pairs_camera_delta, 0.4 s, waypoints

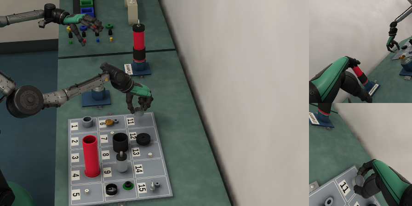R -60 20 1925, 0 82 57, 83 -32 46, 32, tips 15 22 124, 23 68 125, 6 70 125, -10 41 58, -21 41 52. L -273 -281 2193, 64 76 14, -63 40 67, 96, tips 15 12 123, 21 -106 124, 4 -106 125, -12 -107 122, -28 -104 102. Base. Camera 1184, 0 -82 -58

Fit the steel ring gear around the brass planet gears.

R: position x=-68 y=-70 z=+34 rotation rx=+0.0 ry=-3.1 rz=-1.8 grip=-15 thumb thumb_x=+1 thumb_y=+12 thumb_z=-2 index index_x=+0 index_y=-5 index_z=-1 middle middle_x=+0 middle_y=-6 middle_z=-2 ring ring_x=+0 ring_y=+3 ring_z=-2 little little_x=+0 little_y=+1 little_z=-1 | L: position x=+0 y=+0 z=+0 | base forward=+0 left=+0 turn_left=+0.0
